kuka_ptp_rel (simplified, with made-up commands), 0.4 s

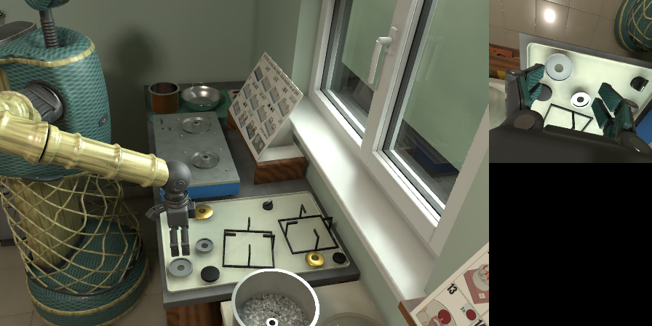R joints 146 54 19 115 -68 -58 15, 644 -404 105, 2 4 -100, -36 93 3, 92. Torso joints 554. Base. Camera 982 -1243 1006, -16 81 -57, 97 23 5

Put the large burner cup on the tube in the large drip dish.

PTP_REL {A1 -3.81, A2 0.62, A3 -1.04, A4 -2.53, A5 -2.08, A6 1.59, A7 -5.73}
GRIP(91.5)
